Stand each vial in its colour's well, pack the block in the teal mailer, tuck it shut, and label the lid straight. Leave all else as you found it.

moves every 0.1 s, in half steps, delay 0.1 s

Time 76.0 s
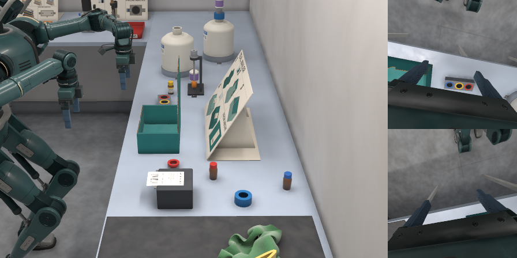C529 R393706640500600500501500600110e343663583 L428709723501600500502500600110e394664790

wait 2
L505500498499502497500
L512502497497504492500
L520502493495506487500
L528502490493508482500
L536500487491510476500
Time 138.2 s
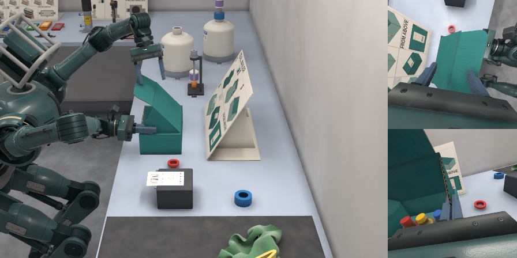C529 R464721649600505499499501400002e407683582 L459686675519592466402521500072e404670744

L494562498500500526500
R500500500 L501556498501500522500
L505550498500500515491
L516544498501500498500
L529538499501500478480
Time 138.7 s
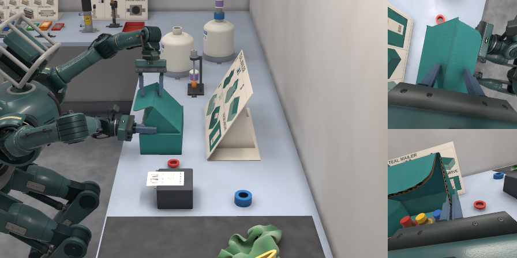C529 R464721649600505499499501400002e407683582 L458700674500594465400500500058e409677743

L535540500501500468500
L534538502500500465500
L522530501501500478500
hold
hold
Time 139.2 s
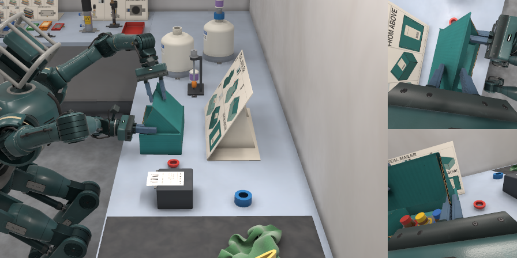C529 R464721649600506498498500400002e407683582 L464705674522591465403524500038e408678750

L504514500
R500498500502498501512
L503508499
L504504500502498501500
L504502500
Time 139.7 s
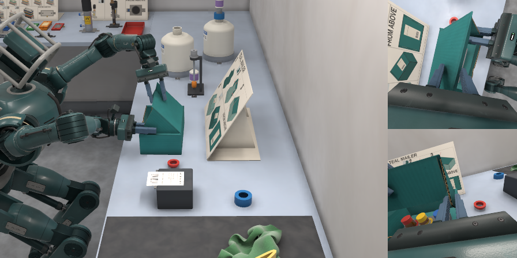C529 R464720649600506499499501400014e407683582 L464706674522591465403523500038e408678750

hold
R502502496
R494502493500502504500e493488497
R455502494500500530500e470468485
R417498495496498555510e446456464
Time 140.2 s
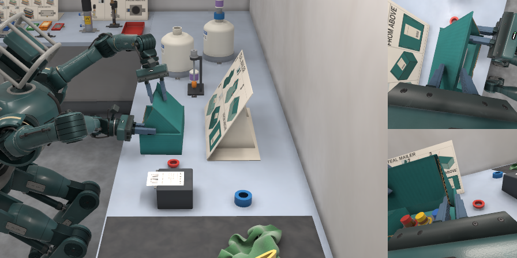C529 R462721648599510498498501400014e406682581 L465706674522591466403523500038e408678750

R414482483489492561500e423460441
R438464467481484555500e408476426 L500504500501500498500
R467442449474476545500e405498418 L499510502501500494500e493494512
R490428437469468537524e415518424 L497516501501500487500
R502436420460464528500e432530436 L496520500501500483500
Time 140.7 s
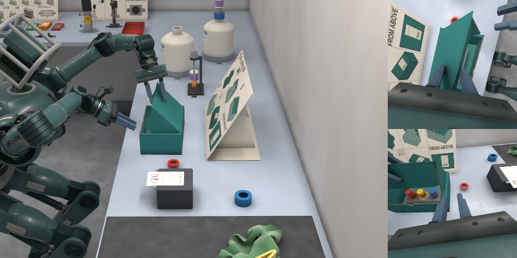C529 R446711639583555504514485402029e386675565 L464707674525590465404526500038e407677751

R508458410451462518500e448536449 L493522501499500482500
R512490401445464502500e454550450 L491526501501500478500
R515518398440466487500e453568447 L491528501501500477500
R518534397439466480500e448584448 L489528500501500483500
R517536399440466479500 L488530502499500491500
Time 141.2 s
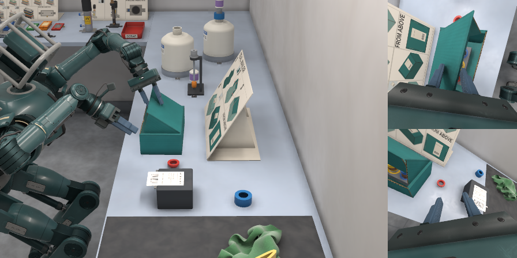C529 R449706613580560500543443430048e370687549 L462712674542584466411545500039e404676759

R516538400440466479500 L485526500
R518538403440466479500 L480522500501500503505
R516536400438466478500 L474512500502500516500
R514534406442468477500 L468504499502500531509
R509524439462478486500 L472506499500500541500
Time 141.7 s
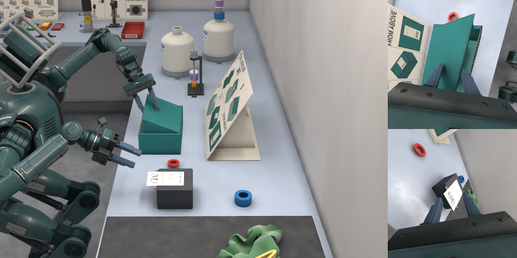C529 R453714588590543499542411481048e352717540 L457716675542584466410544500045e403677761

R503508477485492496500e484528502 L478510499500500546500
L485516500500502546500
L489518500501502544500
L489520500501500539500
L487520499500500535500
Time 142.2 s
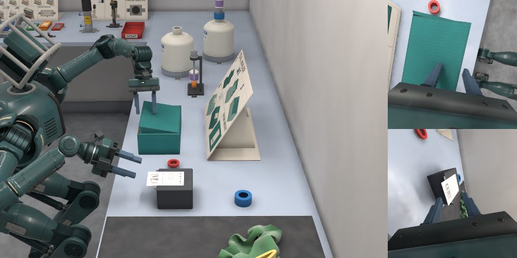C529 R455717579593537500537407501048e345726540 L452719675502594466400503500050e408681755

L490518498501500529500
L494514498499500522500
L498514499499500513500
L498514499
L498510499
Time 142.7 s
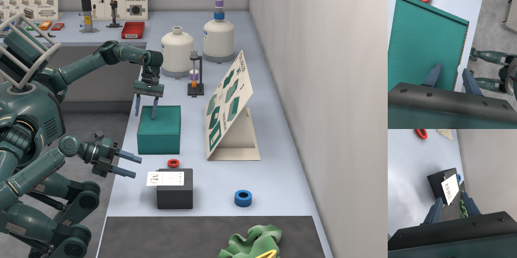C529 R455717579593537500537407500048e345725540 L450722674484592465401483500050e412686751

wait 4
R502500501
hold
hold
hold
L506474502499496502460
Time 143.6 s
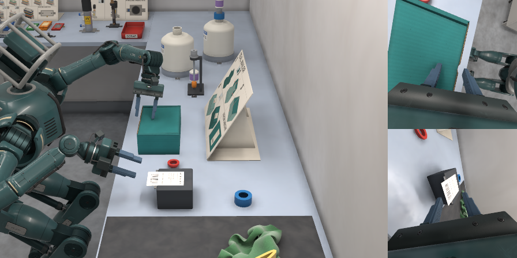C529 R455717580593537500537407500048e346725540 L450722674485592465401484500050e412686751

L515442506496490498460
R500500500 L533440510489474489460
L548462514482456481460e477480544
L559472519476448479500e473486558
L562474522475448478500
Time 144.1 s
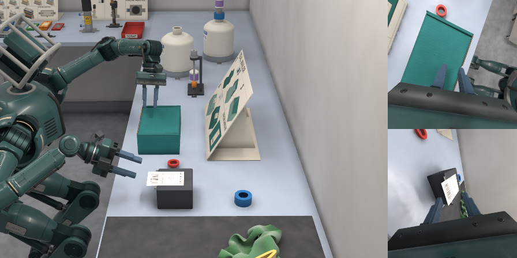C529 R455717580593537500537407500048e346725540 L455713676495591459402489487028e409682755

L566474524475448476500
L560476523479452478500
L535484515486470487500
L511494505
L502500501498498499500
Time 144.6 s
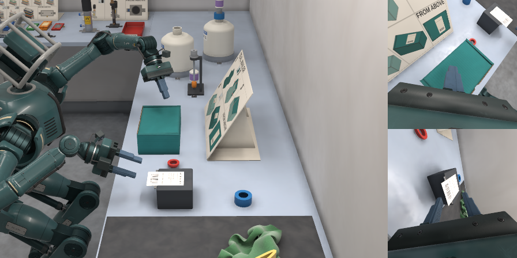C529 R455718580593537500537407500048e345725540 L472706682536577447417500444000e403681766

L500500500
hold
R503502499
R513518495500500496500
R523534492501500494500
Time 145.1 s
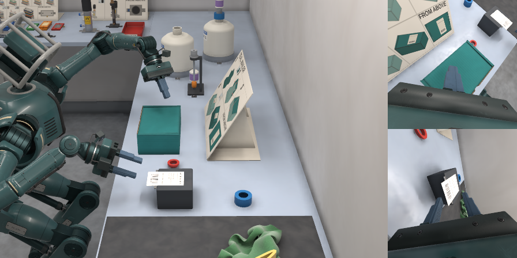C529 R455718579593537500537407501048e345725540 L472706682536576447418500443000e403681766

R527530492
R530514496501500498500
R531504498
R530500500
R519498502
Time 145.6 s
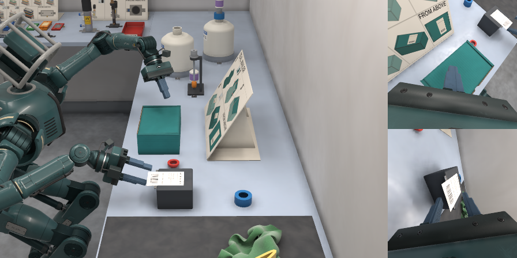C529 R463723578594534500534406500048e348722540 L472706682536576447418500443000e403681766

R506500501
hold
R498500499500500500460
R498500499500500500460
R500500500500500500460
R500500500500500500464
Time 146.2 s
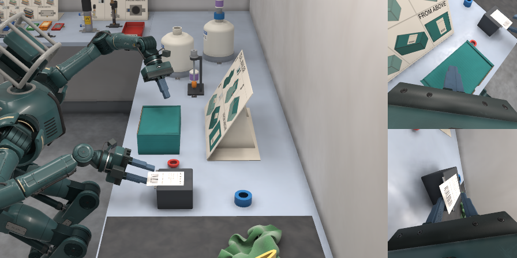C529 R465723578594534500534406500037e350720540 L472706682536576447418500443000e403681766

hold
hold
hold
hold
hold
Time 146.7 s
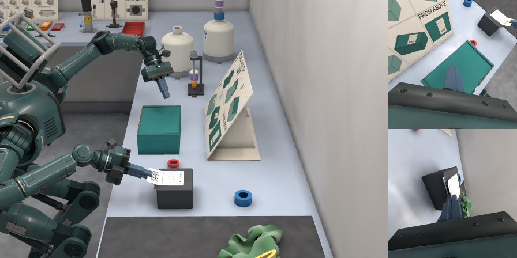C529 R465723578594534500534406500000e350720540 L472706682536576447418500443000e403681766

R502500501
hold
R502500501498500499500
hold
hold
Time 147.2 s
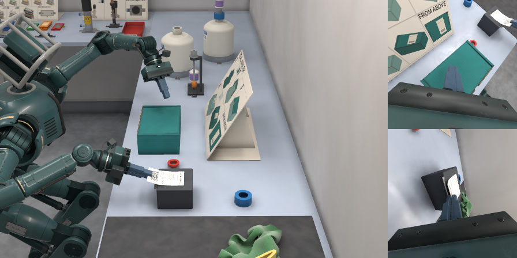C529 R465723578594534500534406500000e350720540 L472706682536576447418500443000e403681766

R503470499
R504440502
R504428511
R504434521
R500448552
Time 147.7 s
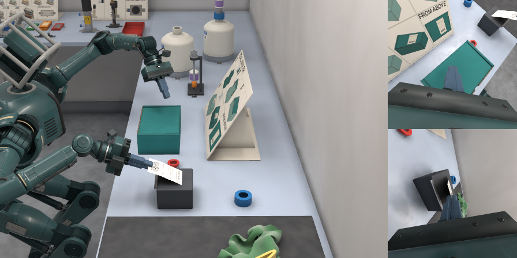C529 R466713579594534500534406500000e353716540 L472706682536576447418500443000e403681766

R496464581
R495472598499502497500
R495478598
R492482599e558428531
R492484599e559426540
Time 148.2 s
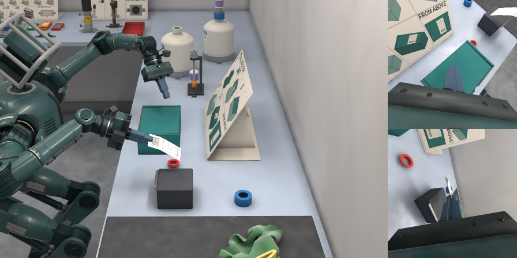C529 R465703600594533499533406500000e366701544 L472706682536576447418500443000e403681766

R494490600e562428548
R493496602499500497500e564432558
R494500600e565436567
R493504602e565442576
R494508600e563450581
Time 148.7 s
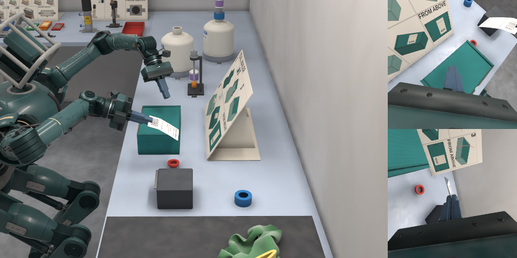C529 R463701628595532499532405500000e383682558 L472706682536576447418500443000e403681766

R494514600501500498500e562458590
R494516600e559464597
R495518598e552472598
R495520598498500499500
R496520592499500497500
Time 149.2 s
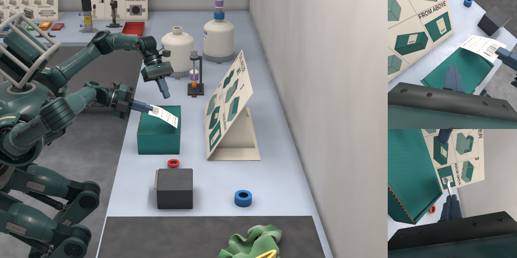C529 R461704656595531499531405500000e399670583 L472706682536576447418500443000e403681766

R497512558
hold
hold
hold
R500500500
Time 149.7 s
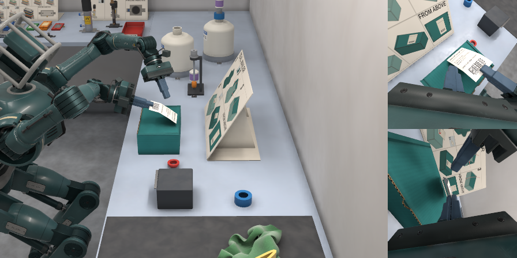C529 R460707669595531499531405500000e404669596 L472706682536576447418500443000e403681766

hold
R495506502
R486516507500498500500
R485524511 L504508486
R489528506 L507522464503500499500
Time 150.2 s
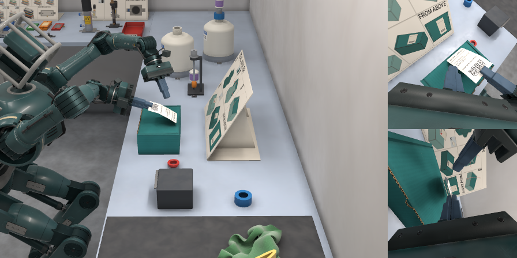C529 R458709670595530500530405500000e405669597 L472706682536576447418500443000e403681766

R491528501 L509532449
R490528498 L508536445
R489528500 L505542457500498500500
R491528501 L502546470
R496522500e504502511 L501542483
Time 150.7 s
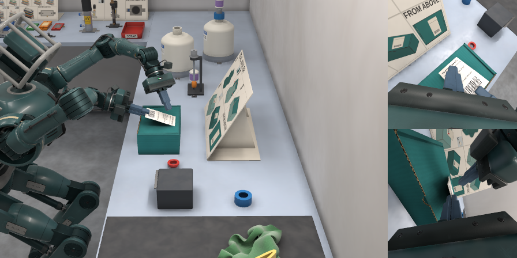C529 R455716670595530500530405500000e407672600 L474714670537577448418500443000e408682758

R497512501 L501536494
L500528500
R500500500 L499522502
L499516502e500500500
Le499498497
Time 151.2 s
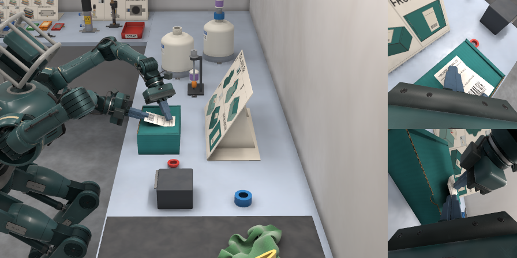C529 R454719670595530500530405500000e408672601 L474722668538576447418501443000e409685758

L500516500
hold
R500500500500500500513
hold
R500500500
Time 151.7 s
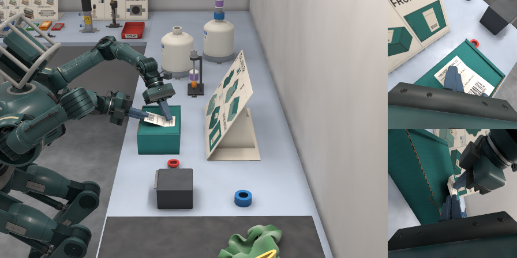C529 R454719670595530500530405500005e408672601 L474722668538576447418501443000e408684758

hold
hold
hold
hold
R477492499
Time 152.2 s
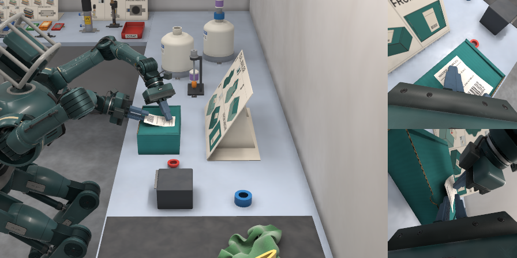C529 R454719670595530500530405500013e408672601 L474722668538576447418501443000e408684758

R453484497500500500527
R454472485
R470464468
R484456452 L500506500
R495452446 L494498499
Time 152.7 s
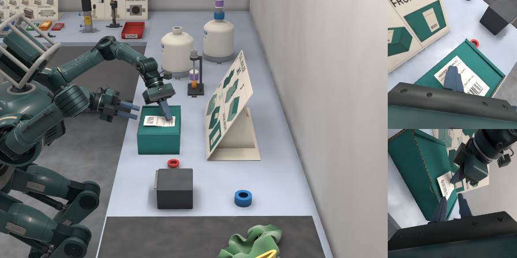C529 R446714668595530500530405500027e404669597 L474722668538576447418501443000e409684758

R499448441 L465492500
R498452445e452498429 L436492501
R498470464 L450506500
L480522500
L499520502
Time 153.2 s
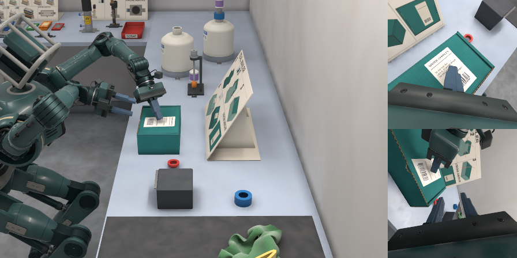C529 R444701653595530500530405500040e393668579 L465722668538577448418501443000e405681761

L499514502
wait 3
L499512502
L499504502
L493494501
L465490500
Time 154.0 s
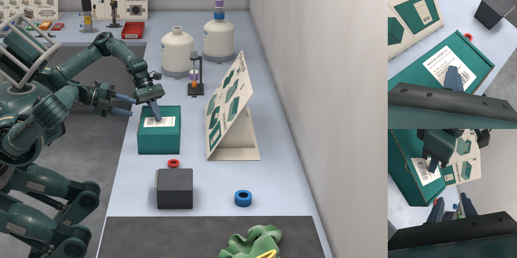C529 R445701653595530500530405500040e393668579 L465723668538576447418501443000e405681762

L439492500
L454508502
L482522501
L496518498
L498512499
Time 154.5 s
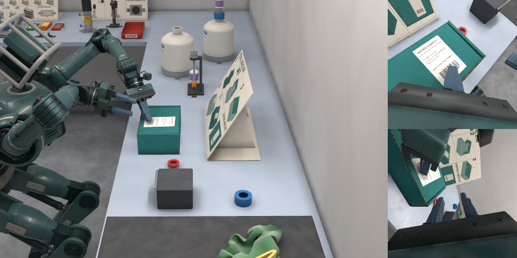C529 R445701653595530500530405500040e393668579 L455723669538576448418501442000e402678765

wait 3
L498510499
L498502499
L498486499501502503540
L501452503501500503540
L505420509500500500540e486476496
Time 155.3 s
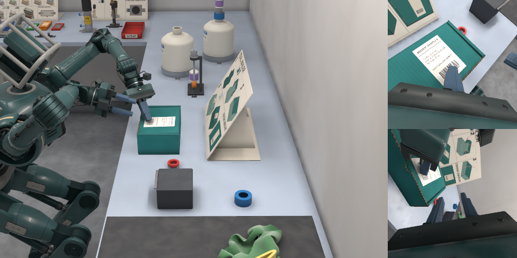C529 R445701653595530500530405500040e393668579 L455722668537577448418501443002e402678765

L508420523500500500539e482480506
L513430536e484488513
L517438546
L516444544
L510466528
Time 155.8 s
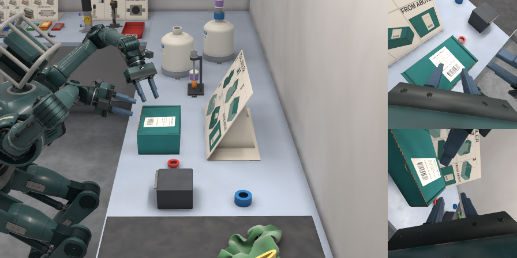C529 R445701653595530500530405500040e393668579 L457704675537577448418500443043e398674767

hold
hold
hold
hold
L500500500
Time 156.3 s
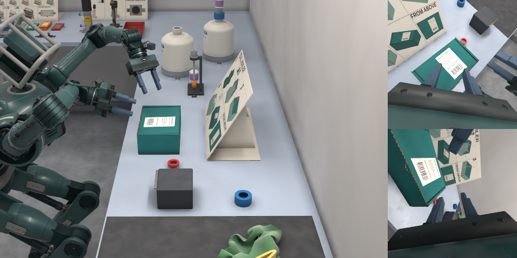C529 R445701653595530500530405500040e393668579 L459698680537577448418500443050e397674768

hold
hold
hold
hold
hold
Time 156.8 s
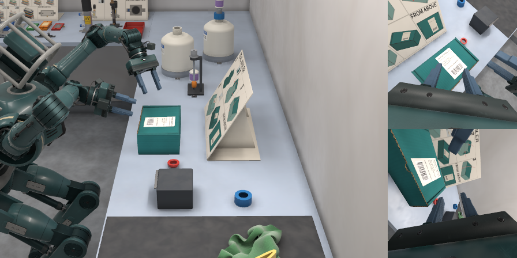C529 R445701653595530500530405500040e393668579 L459698680537577448418500443050e397674768

done
